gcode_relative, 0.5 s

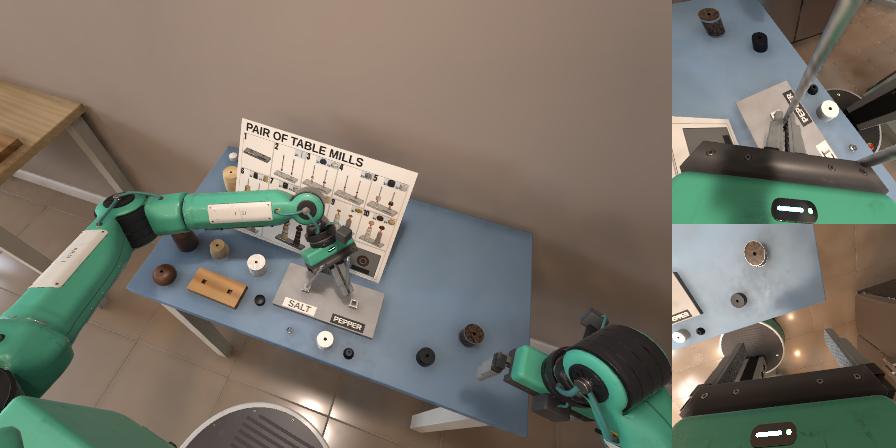R 447 -362 216, 0 0 -100, 0 -100 0, 110. L 529 -25 80, -35 -65 -68, -87 49 -2, 4. Base. Camera 241 -110 806, 50 21 -84, 45 -89 4

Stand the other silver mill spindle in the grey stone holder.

T1 G91 G1 X0.1 Y-2.7 Z-1.0 A0.1 B0.1 C0.0 S110.0
T2 G91 G1 X-1.4 Y-10.1 Z-11.0 A0.1 B0.0 C0.0 S0.4
M100 (base) 0.0 -1.2 -0.2
